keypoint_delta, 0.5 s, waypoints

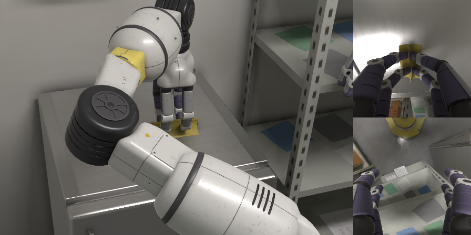R 596 736 1297, 0 100 0, -100 0 3, 202, tips 29 -117 235, 29 116 235, -29 116 235, -29 -116 235. L 16 893 1329, 1 100 0, -22 0 98, 1, tips 29 4 233, 29 -22 233, -29 -16 235, -29 10 235. Camera 1768, 2 55 83, 100 -3 0

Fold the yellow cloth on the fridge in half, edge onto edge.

R500500500 L503462494494498515492501524t500491496i500513495m500520491r500479490
